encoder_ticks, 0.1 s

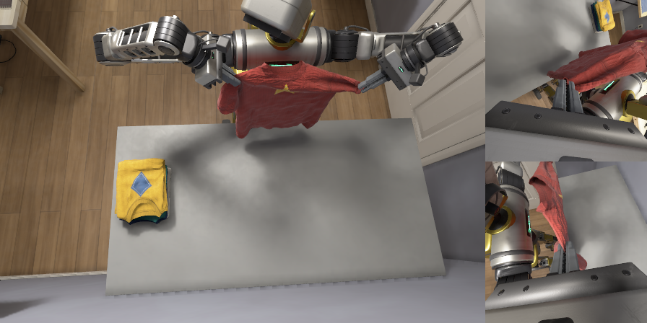R joints 151 70 -92 117 -26 86 -22, 238 -160 1244, 7 66 -75, 100 -4 6, 3. L joints 139 82 -85 123 -34 93 28, 246 220 1186, 12 -60 -79, -58 -69 43, 4. Torso joints 361. Base. Camera 639 -195 1902, -26 6 -96, 8 100 4
3763,2839,999,3375,1748,3021,1802,3,3630,2985,1086,3443,1657,3110,2362,4,361,0,0,2048

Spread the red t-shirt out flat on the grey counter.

3761,2865,1008,3399,1776,3012,1817,5,3614,3010,1085,3447,1704,3117,2341,3,361,0,0,2048
